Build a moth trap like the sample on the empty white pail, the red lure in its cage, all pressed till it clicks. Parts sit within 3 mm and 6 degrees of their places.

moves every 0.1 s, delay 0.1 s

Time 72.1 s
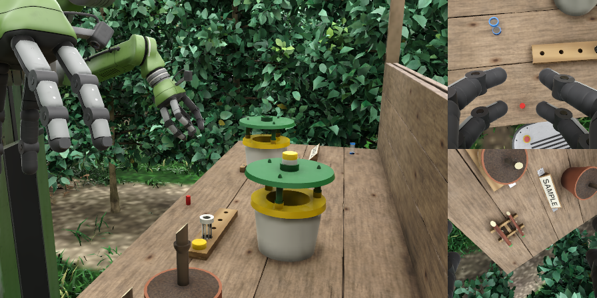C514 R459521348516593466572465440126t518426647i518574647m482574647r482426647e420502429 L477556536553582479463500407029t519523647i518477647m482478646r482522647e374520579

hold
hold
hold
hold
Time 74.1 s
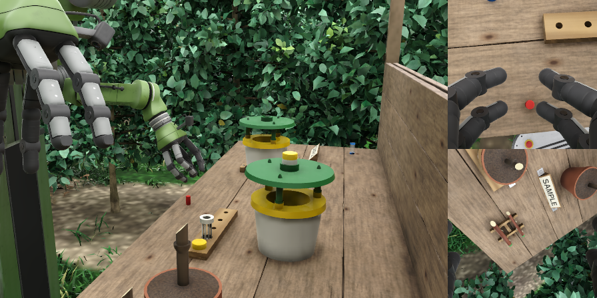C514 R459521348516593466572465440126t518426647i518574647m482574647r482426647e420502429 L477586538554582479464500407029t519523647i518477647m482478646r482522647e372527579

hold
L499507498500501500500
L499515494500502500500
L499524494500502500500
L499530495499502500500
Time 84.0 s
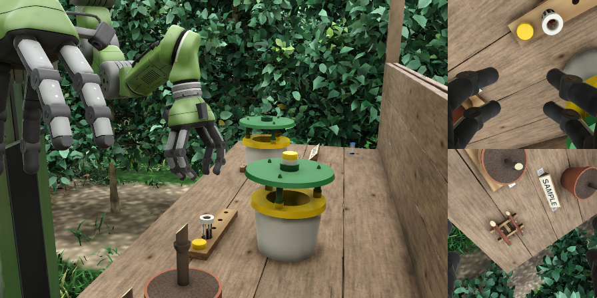C514 R459521348516593466572465440126t518426647i518574647m482574647r482426647e420502429 L487562463514597482582499557044t519530647i518470647m482470646r482530647e433521533

L498502497509531500500
L498504497509531501500
L498507497509530501500
L498509498507528502500
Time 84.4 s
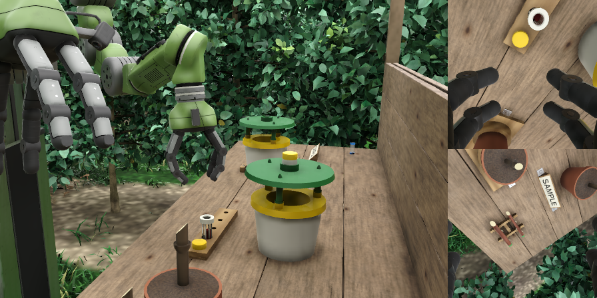C514 R459521348516593466572465440126t518426647i518574647m482574647r482426647e420502429 L486564462507599490598495519044t519530647i518470647m482470646r482530647e436519528

L498512498506525503500
L498519499504519502500
L499526499503513501500
L498533500502509501500
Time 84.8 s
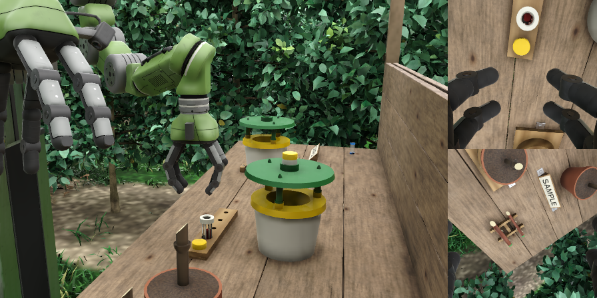C514 R459521348516593466572465440126t518426647i518574647m482574647r482426647e420502429 L486572461501600498598499480044t519530647i518470647m482470646r482530647e439518523

L499535500501506500500
L499530501500503500500
L499520501
L499509501
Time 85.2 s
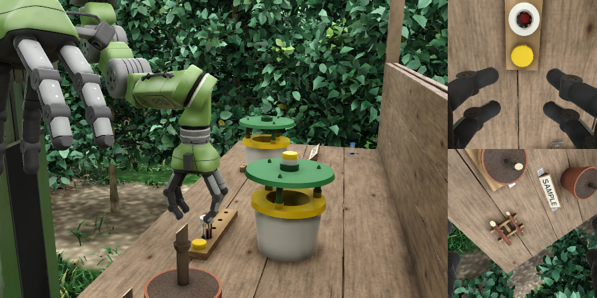C514 R459521348516593466572465440126t518426647i518574647m482574647r482426647e420502429 L486584460500600500596500472044t519530647i518470647m482470646r482530647e440520522

hold
L499499501500501500500
L499499501e500504500
Le499505500
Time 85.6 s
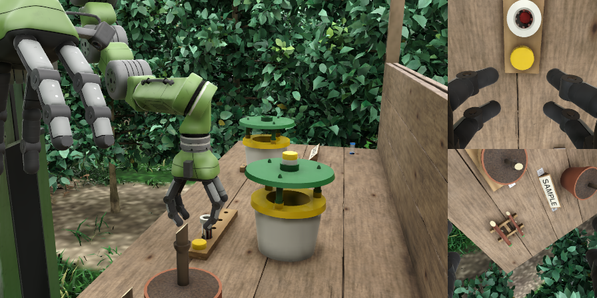C514 R459521348516593466572465440126t518426647i518574647m482574647r482426647e420502429 L486587460500600500596500472044t519530647i518470647m482470646r482530647e440521522

hold
L499499501
L499500501
L498507502
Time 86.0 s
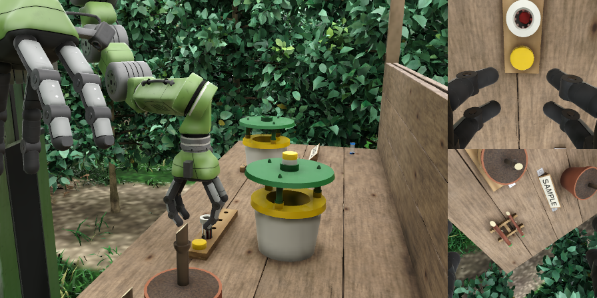C514 R459521348516593466572465440126t518426647i518574647m482574647r482426647e420502429 L486587460500600500596501471044t519530647i518470647m482470646r482530647e440522522

L498515502
L498525502
L499529501
L499525501
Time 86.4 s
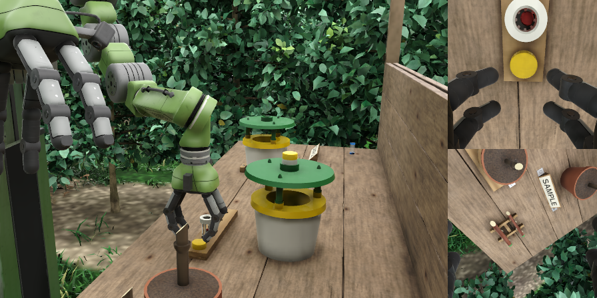C514 R459521348516593466572465440126t518426647i518574647m482574647r482426647e420502429 L485595460499600501596501471044t519530647i518470647m482470646r482530647e440523522

L499517501
L499508501
L499502501
hold
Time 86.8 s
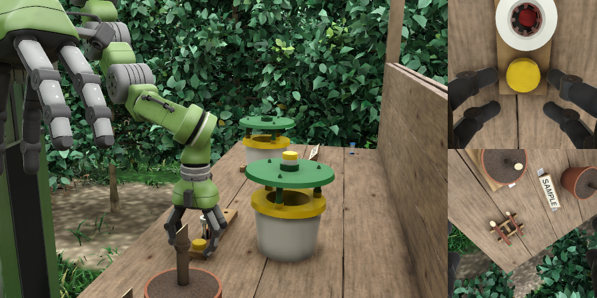C514 R459521348516593466572465440126t518426647i518574647m482574647r482426647e420502429 L485602460499600500596501471044t519530647i518470647m482470646r482530647e441523521

Lt500496500i500503500m500502500r500497500
Lt500494500i500505500m500505500r500494500
hold
Lt500494500i500505500m500504500r500494500
Lt500494500i500505500m500504500r500494500
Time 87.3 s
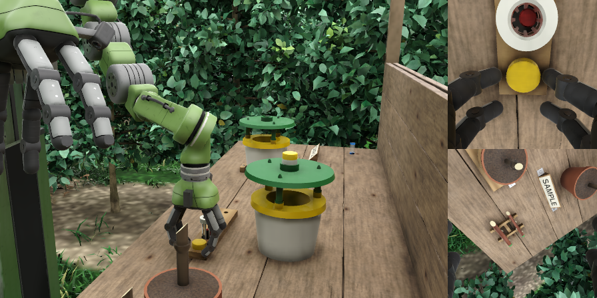C514 R459521348516593466572465440126t518426647i518574647m482574647r482426647e420502429 L485602460500600500596501471034t519524647i518474647m482474646r482525647e440523521

Lt500494500i500505500m500504500r500494500
Lt500499500i500500499m500504501r500494500
Li500500499m500504500r500494500
Lt500500499m500505500r500494500
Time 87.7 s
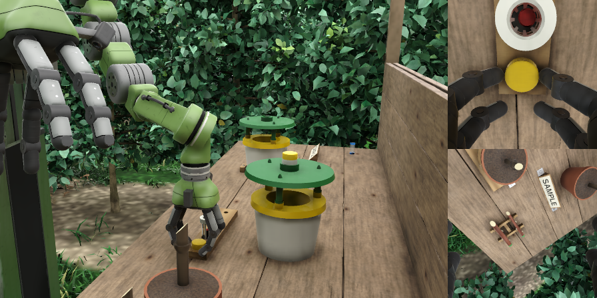C514 R459521348516593466572465440126t518426647i518574647m482574647r482426647e420502429 L485602460500600500596500471032t519523648i518474647m482478647r482518647e440523521

Lm500506500r500494500
Lm500505500r500494500
Lm500505500r500494500
Lm500505500r500494500
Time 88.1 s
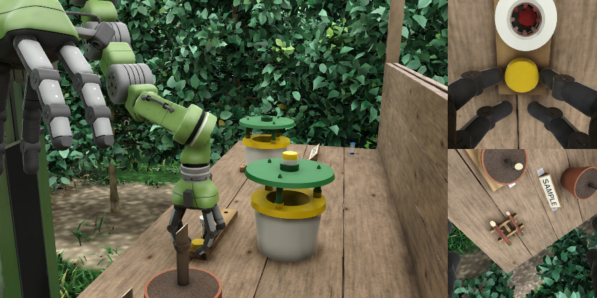C514 R459521348516593466572465440126t518426647i518574647m482574647r482426647e420502429 L485602460500600500596501471032t519523647i518474646m482484647r482512647e440523521

Lm500505500r500494500
Lm500505500r500495500
Lm500505500
Lm500505500
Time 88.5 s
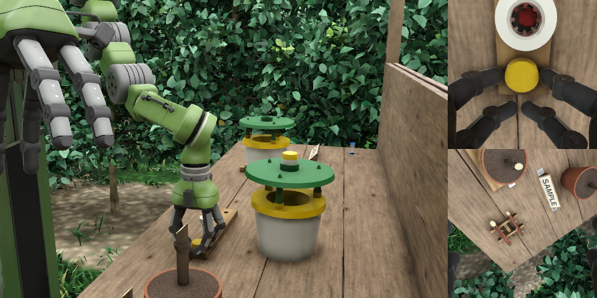C514 R459521348516593466572465440126t518426647i518574647m482574647r482426647e420502429 L485602460499600500596501471032t519523647i518474646m482490647r482505647e440523521

Lm500506500
Lt500496499i500504499m500505498r500494497
Lt500491497i500511497m500511494r500488494
Lt500487496i500517495m500516491r500481490
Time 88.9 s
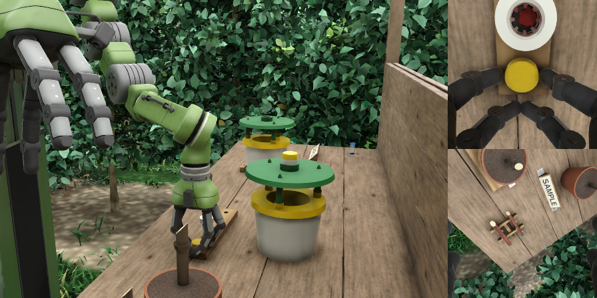C514 R459521348516593466572465440126t518426647i518574647m482574647r482426647e420502429 L485602460500600500596501471032t519523647i518474646m482492648r482506648e440523521

Li500518495
Lm500516492r500482491
Lt500490497r500482491
hold
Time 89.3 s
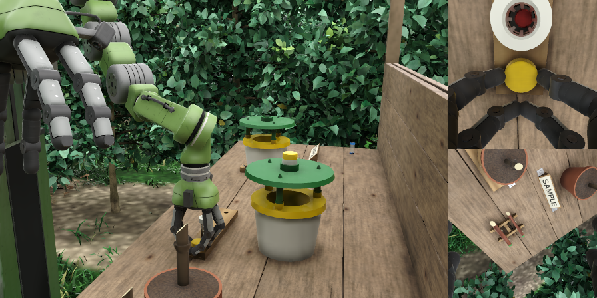C514 R459521348516593466572465440126t518426647i518574647m482574647r482426647e420502429 L485602460500600500596501471025t519519646i518478646m482493646r482504647e440523521

Lt500489496
hold
L499498501
L499492501
L499483501
